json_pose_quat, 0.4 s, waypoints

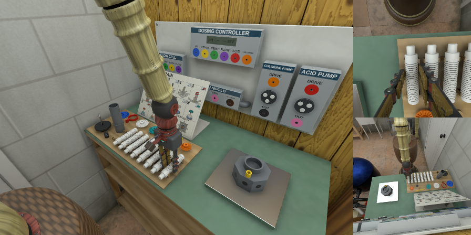R 491 -109 40, 1 -1 -100, 22 98 0, 32. Base. Camera 112 -348 571, 73 39 -56, 45 -89 -3
{"arm": {"position": [0.491, -0.109, 0.040], "rotation": [0.005, 0.111, 0.994, -0.003], "gripper": 0.032}, "base": [0.000, 0.000, 0.000]}

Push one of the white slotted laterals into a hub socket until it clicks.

{"arm": {"position": [0.491, -0.108, 0.040], "gripper": 0.019}}
